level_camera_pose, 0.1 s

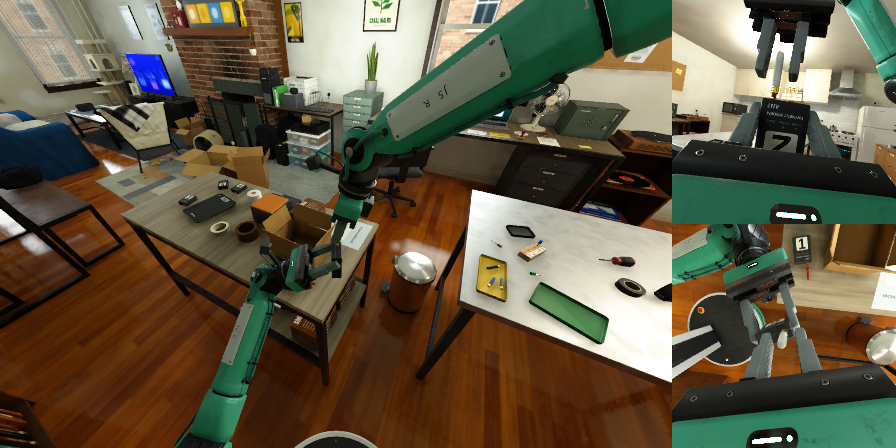R 5 345 378, -24 97 6, 20 -1 98, 28. L -5 405 363, 86 -50 -2, -1 1 -100, 54. Base. Head 0 40. Camera 709, 0 64 76, 100 0 0
R501586345476597506520499598028 L499601341586450498499501400054 B500500500 E500500

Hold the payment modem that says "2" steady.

R501586345496600502520498598028 L499601341586450499499501400044 E501500
